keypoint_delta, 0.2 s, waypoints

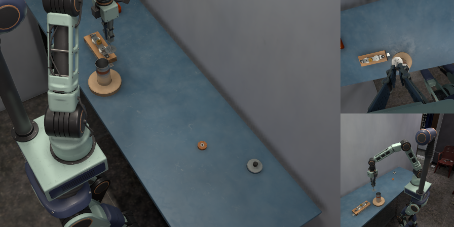R -204 1248 1255, 1 100 1, 56 0 -83, 11. Base. Camera 1492, 2 82 58, 100 -3 0

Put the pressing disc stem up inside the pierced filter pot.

R475507470502500494496500501 B500500500
